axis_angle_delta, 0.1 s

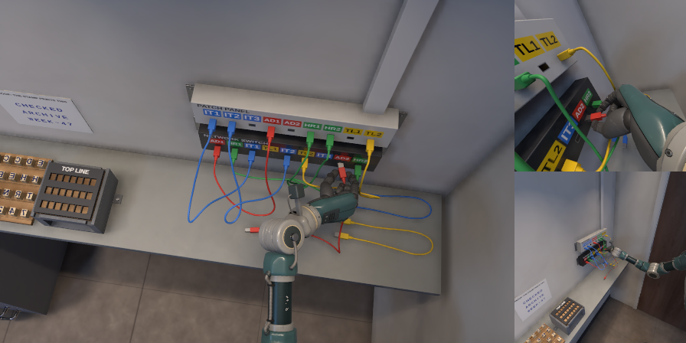R 742 -374 1052, 89 -6 -46, -4 -100 7, 5, tips 15 33 125, 16 62 126, 7 44 74, -10 41 66, -21 39 59. Base. Camera 307 -247 2076, 38 6 -93, 15 -99 0

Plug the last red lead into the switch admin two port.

position: -0.1 -0.1 0.1; rotation: 0.89 -0.23 0.39 1.3; gripper: 0.0; thumb: 0.0 0.6 0.0; index: 0.0 -0.1 0.0; middle: 0.0 0.0 0.0; ring: 0.0 0.0 0.0; little: 0.0 0.0 0.0
base: 0.0 0.0 0.0
